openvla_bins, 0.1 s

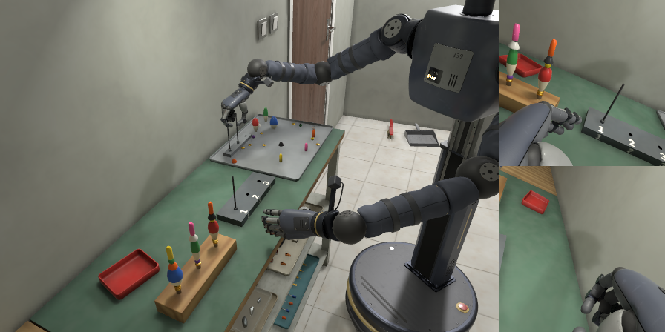R -53 -141 1304, 0 91 42, -85 22 -47, 8, tips 18 31 106, 18 63 108, 6 43 74, -10 40 66, -22 39 59. L 104 128 987, -6 1 100, 100 -6 6, 96, tips 15 12 123, 21 -106 124, 4 -106 125, -12 -107 122, -28 -104 102. Base. Camera 755, -5 -84 -54

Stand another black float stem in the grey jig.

128 117 143 128 133 132 20 128 128 128 128 128 128 128 128 128 128 128 128 128 128 128 128 128 128 128 128 128 255 128 128 128 128 128 128 128 128 128 128 128 128 128 128 128 128 128 128
